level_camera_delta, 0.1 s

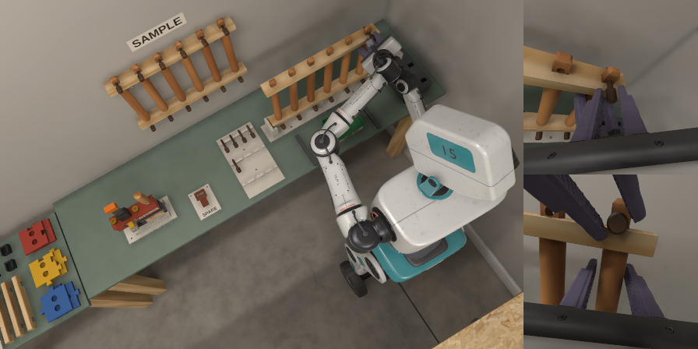R 224 1339 991, -60 0 80, 80 0 60, 45. L 256 1259 928, -3 52 85, 71 -59 39, 24. Base. Camera 1631, -11 94 32, 99 12 0

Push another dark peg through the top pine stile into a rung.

R500500500500500500503 L500500500500500500507 B500500500
